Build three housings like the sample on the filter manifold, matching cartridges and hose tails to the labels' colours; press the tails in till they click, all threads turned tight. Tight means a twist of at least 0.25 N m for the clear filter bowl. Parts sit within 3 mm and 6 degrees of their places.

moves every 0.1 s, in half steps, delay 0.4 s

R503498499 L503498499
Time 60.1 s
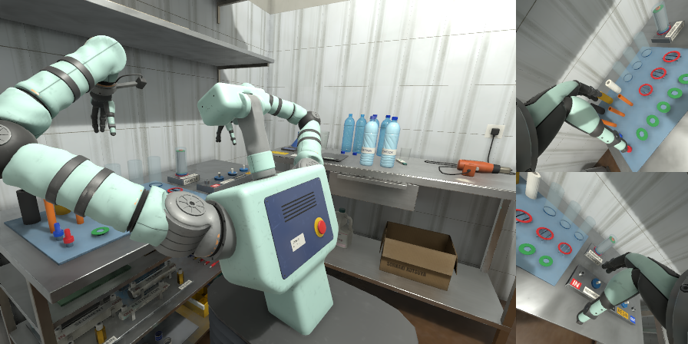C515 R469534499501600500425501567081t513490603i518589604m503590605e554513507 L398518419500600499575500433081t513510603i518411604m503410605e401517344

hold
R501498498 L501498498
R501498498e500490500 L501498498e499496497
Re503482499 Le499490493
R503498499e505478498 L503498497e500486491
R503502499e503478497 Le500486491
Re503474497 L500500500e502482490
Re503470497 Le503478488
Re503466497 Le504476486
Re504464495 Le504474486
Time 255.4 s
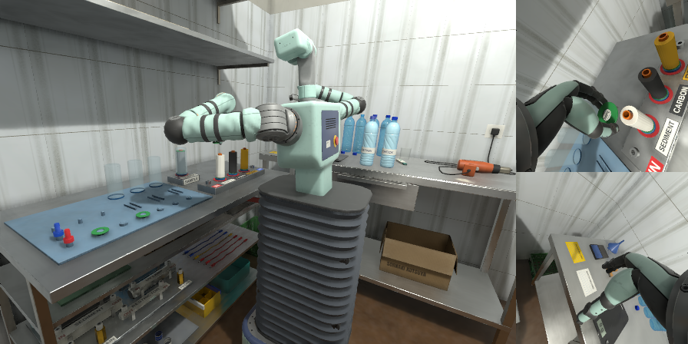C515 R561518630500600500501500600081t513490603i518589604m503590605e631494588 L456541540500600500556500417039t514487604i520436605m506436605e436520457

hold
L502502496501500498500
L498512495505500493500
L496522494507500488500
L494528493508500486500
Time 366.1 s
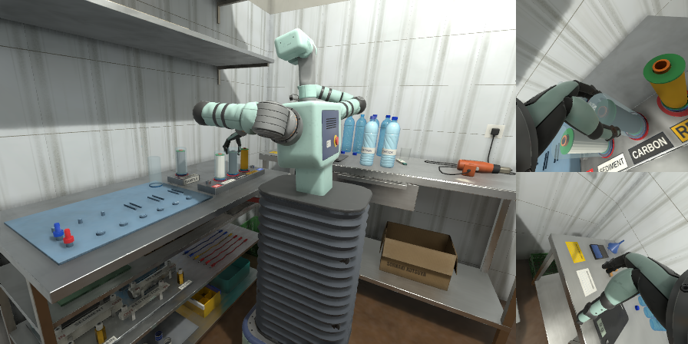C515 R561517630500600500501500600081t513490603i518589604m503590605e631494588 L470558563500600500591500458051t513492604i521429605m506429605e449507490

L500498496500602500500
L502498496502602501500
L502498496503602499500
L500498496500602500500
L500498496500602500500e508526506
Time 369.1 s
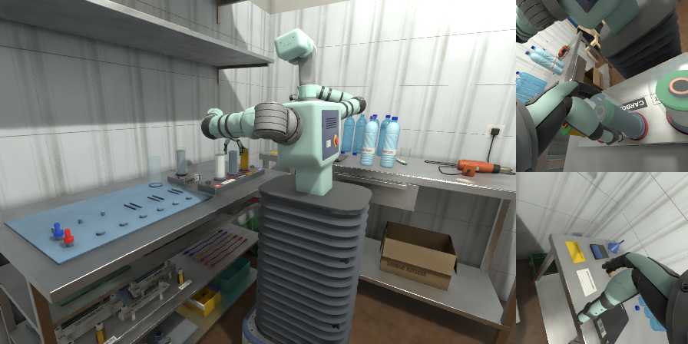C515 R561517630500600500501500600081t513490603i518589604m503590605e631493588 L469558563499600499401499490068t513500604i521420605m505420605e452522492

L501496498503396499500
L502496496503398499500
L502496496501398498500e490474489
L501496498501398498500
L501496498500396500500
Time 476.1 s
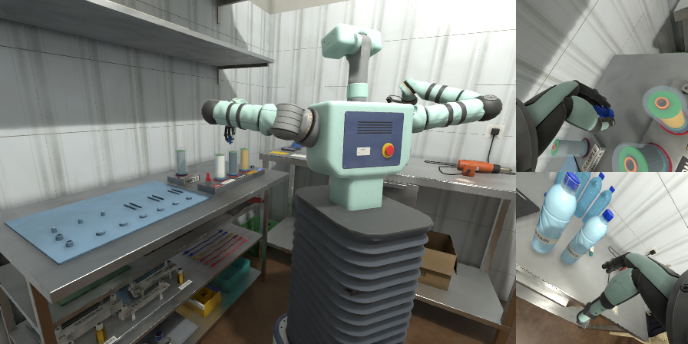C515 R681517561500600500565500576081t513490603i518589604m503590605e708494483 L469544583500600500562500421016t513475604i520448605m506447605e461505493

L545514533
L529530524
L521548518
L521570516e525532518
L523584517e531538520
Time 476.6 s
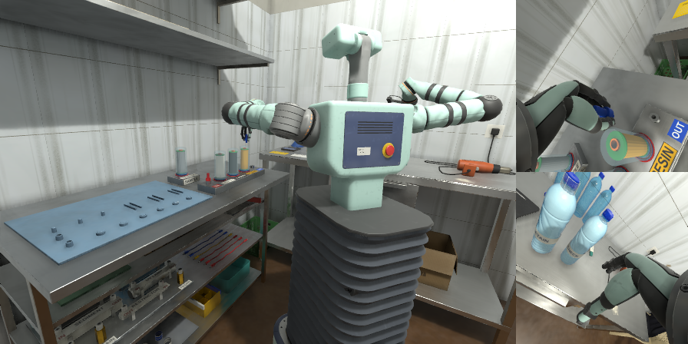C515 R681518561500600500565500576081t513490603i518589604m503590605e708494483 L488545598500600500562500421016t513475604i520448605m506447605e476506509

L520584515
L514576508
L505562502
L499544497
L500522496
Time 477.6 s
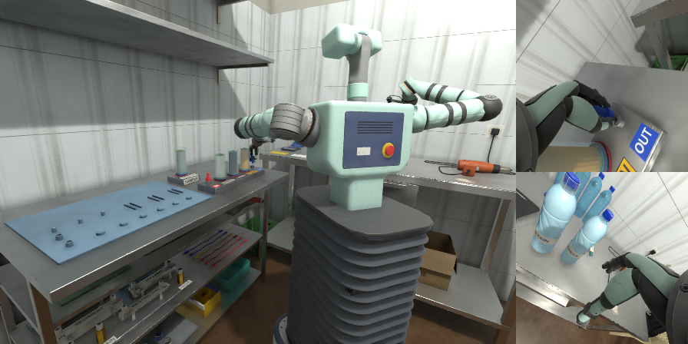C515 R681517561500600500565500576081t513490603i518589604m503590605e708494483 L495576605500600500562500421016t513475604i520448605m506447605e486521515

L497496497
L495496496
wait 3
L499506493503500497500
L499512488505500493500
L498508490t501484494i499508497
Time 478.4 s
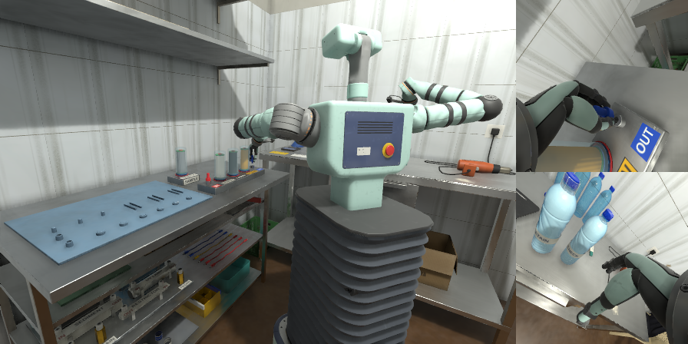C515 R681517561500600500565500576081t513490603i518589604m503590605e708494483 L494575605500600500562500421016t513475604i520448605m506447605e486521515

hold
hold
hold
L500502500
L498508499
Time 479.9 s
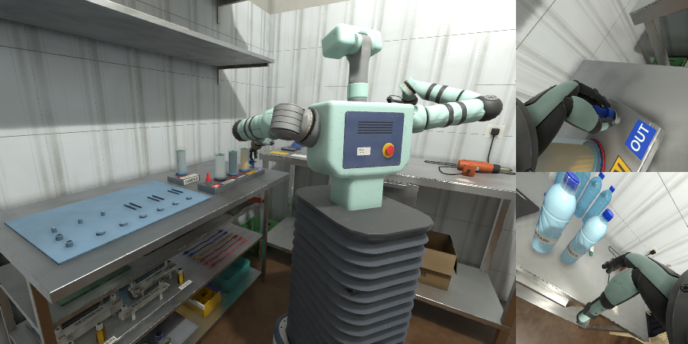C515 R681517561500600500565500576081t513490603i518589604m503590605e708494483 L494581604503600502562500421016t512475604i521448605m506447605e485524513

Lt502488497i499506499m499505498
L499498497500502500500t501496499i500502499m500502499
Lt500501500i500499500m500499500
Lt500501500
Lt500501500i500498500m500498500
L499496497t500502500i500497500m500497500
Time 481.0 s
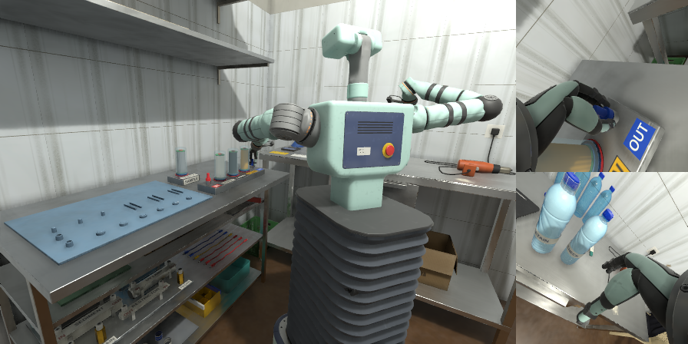C515 R681518561500600500565500576081t513490603i518589604m503590605e708494483 L494580604503600502561500421024t512479604i521443605m505442605e484524513

L499444497
L499466497
hold
hold
hold
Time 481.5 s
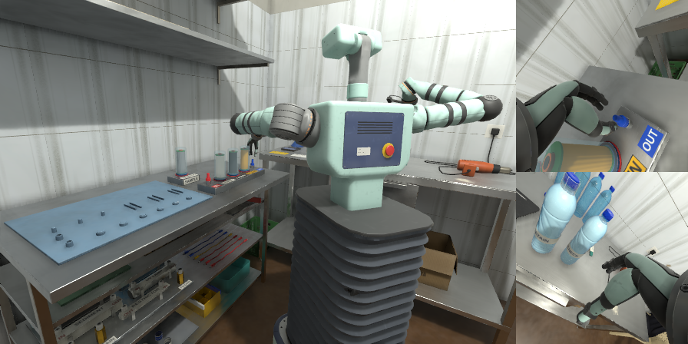C515 R681517560500600500565500576081t513490603i518589604m503590605e708494483 L494564604502600502561500421032t512483604i520439605m505438605e482516513

Lt504498501i500496500
Lt524488499i501483500m500489502
Lt541470489i502465494m500468501
Lt540454474i502452481m499452493
Lt519446463i501463481m498450482
Lt496455467m498468484
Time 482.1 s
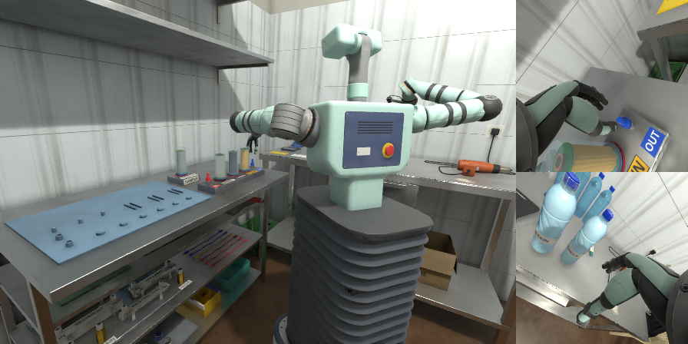C515 R681517561500600500565500576081t513490603i518589604m503590605e708494483 L494563604503600502561500421034t519481605i520433606m506436606e482515513

Lt488473480i500492493m499484489
Lt495491492i499500500m500496497
Lt497504504i495518514m499518511
Lt494517510i492547522m499558512
Lt484528510i494565517m501581484
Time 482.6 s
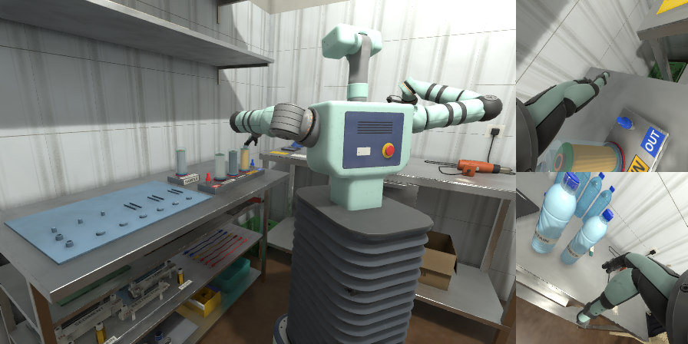C515 R681517561500600500565500576081t513490603i518589604m503590605e708494483 L494563604503600502561500421024t553418565i522385586m504377592e482515513

Lt475537501i498558505m502565462
Lt476531494i500535497m502531461
Lt483521496i500514497m501507480
Lt492511498i500505499m500501493
Lt495503497
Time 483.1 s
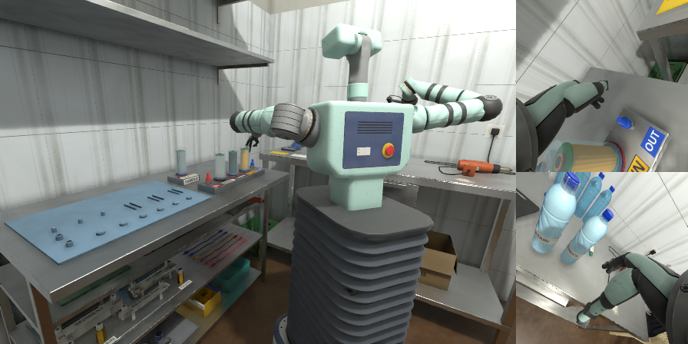C515 R681517561500600500565500576081t513490603i518589604m503590605e708494483 L494563604503600502561500421000t536440574i514445608m504457583e482515513

L497504497499500502500t497501497
L496514494497500503500t498501499i500501500
L496522494496500505500t498501499
L498528495t499501499
L498530495
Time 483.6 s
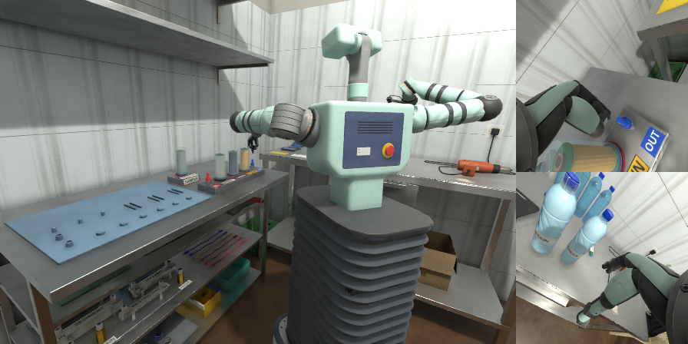C515 R681517561500600500565500576081t513490603i518589604m503590605e708494483 L494564604502600502561500421000t519462569i515460605m505463563e482515513

L497526497
L499520497i500499500
L500516496
L500520496
L499526497i499496501
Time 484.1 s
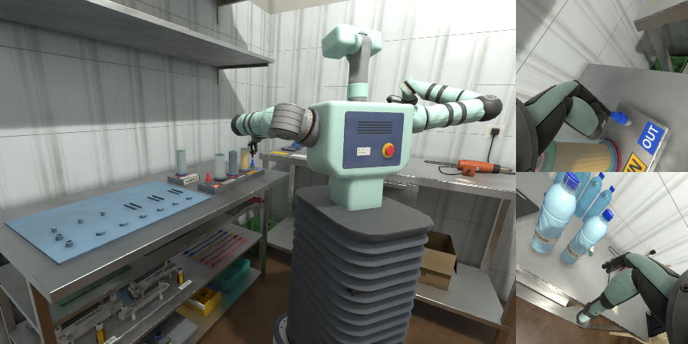C515 R681517561500600500565500576081t513490603i518589604m503590605e708494483 L494571603500600500561500421000t518463567i515461604m505463563e483519514

L499528497i499494502
hold
Li499494502
hold
Li499496501
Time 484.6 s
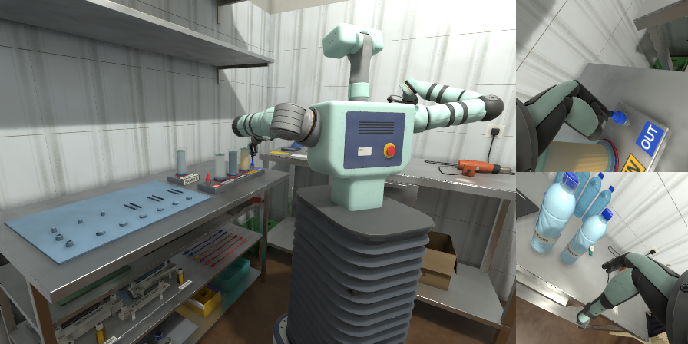C515 R682517560500600500565500576081t513490603i518589604m503590605e708493484 L493572603500600501561501421000t518464568i515462604m505463563e484520514

L499520497
L499506497
L499486497i500497501
L499464497
L502440490i500498501
L506426476
L507420464e474454484
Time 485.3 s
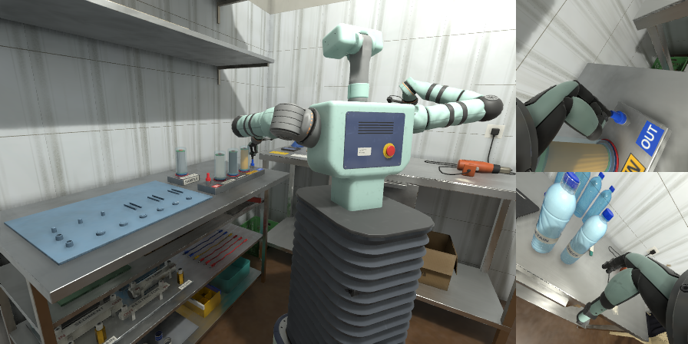C515 R681518561500600500565500576081t513490603i518589604m503590605e708494484 L493572603500600500561500421000t518463568i515461604m505463563e483520514

L506418452
L507420444
L509420439
L510420437i500501500
L510420437
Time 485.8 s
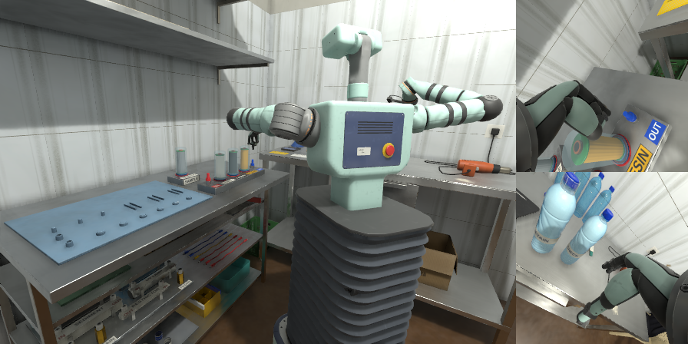C515 R681517560500600500565500576081t513490603i518589604m503590605e708493483 L495553597500600500561501421000t518463567i515459605m505463563e477509509

L509422440
L509432445
L507452455
L503476469
L502492481
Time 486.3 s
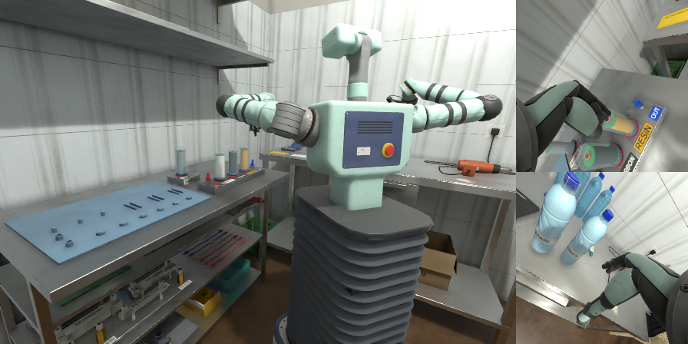C515 R681517560500600500565500576081t513490603i518589604m503590605e708493483 L498532581500600501561501421000t518463567i515460604m505463563e469496500

hold
hold
L499496497
hold
Lt500500502i499497501
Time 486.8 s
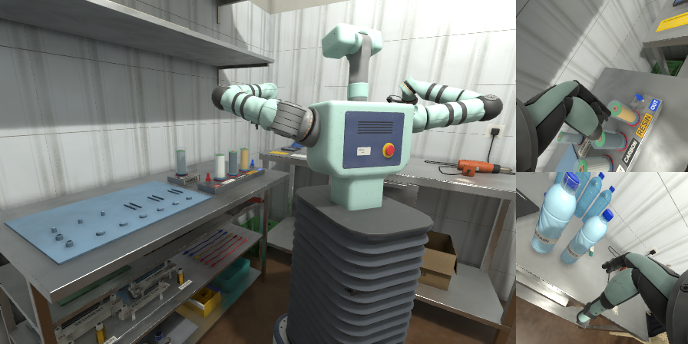C515 R681517561500600500565500576081t513490603i518589604m503590605e708493483 L499526574500600500561500421000t518463567i515460604m505463563e467491497

Lt499501515i499485504m500499510
Lt497516532i500468503m499489528
Lt496536534i502460500m498465539
Lt496544521i504464497m499454532
Lt498532507m500458515
Lt499518499
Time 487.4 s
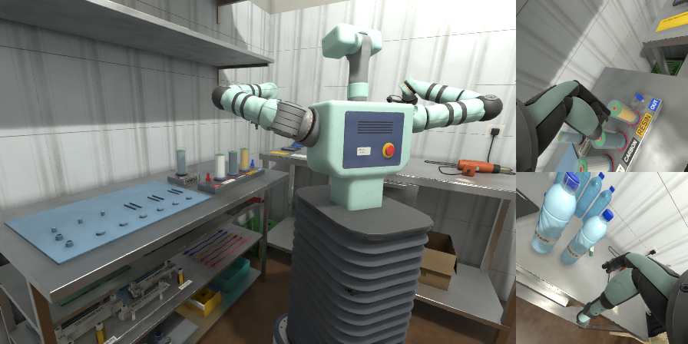C515 R681517560500600500565500576081t513490603i518589604m503590605e708493483 L499526573500600500561500421000t517463576i514452607m505464568e467491497

Lt500508498i501496499m500489499
hold
hold
hold
hold
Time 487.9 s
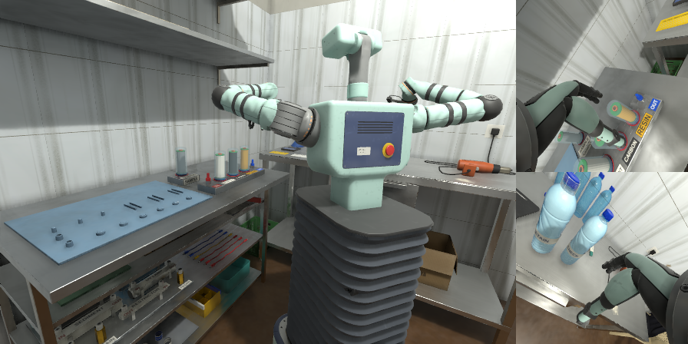C515 R681517561500600500565500576081t513490603i518589604m503590605e708493483 L499526574500600500561500421081t513508604i518412605m504413606e467491497

hold
hold
hold
hold
hold
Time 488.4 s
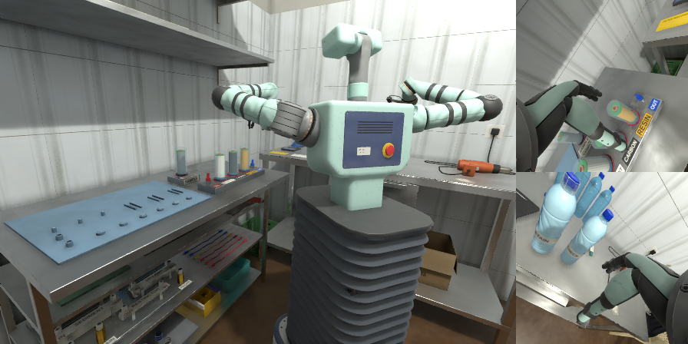C515 R681517561500600500565500576081t513490603i518589604m503590605e708493483 L499526574500600500561500421081t513511603i518411604m503410605e467491497

hold
hold
hold
hold
hold
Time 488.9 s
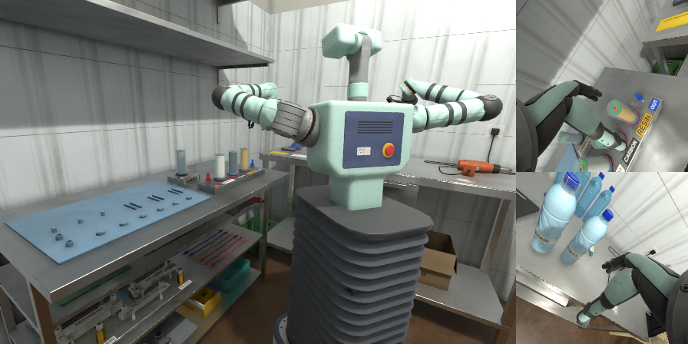C515 R681517561500600500565500576081t513490603i518589604m503590605e708493483 L499526574500600500561500421081t513511603i518411604m503410605e467491497

done
